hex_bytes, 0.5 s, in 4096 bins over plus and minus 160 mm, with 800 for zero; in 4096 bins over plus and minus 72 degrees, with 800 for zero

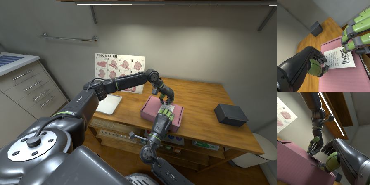R 142 463 318, 50 46 74, 20 -89 41, 37, tips 14 19 124, 21 71 125, 4 71 125, -12 71 122, -28 73 110. L 175 484 425, 1 100 1, -99 1 11, 13, tips 18 -32 123, 21 -60 124, 4 -61 124, -12 -63 121, -28 -64 110. Base. Head 30 43. Camera 1373, 0 68 74, 100 0 0

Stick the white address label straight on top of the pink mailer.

37E8F871180080080078081F8318108008268008008278008008277F480083380083580E718800800800E6D8088158157F67F180D8027FF8088008008008008008007FD7FD7FF800800
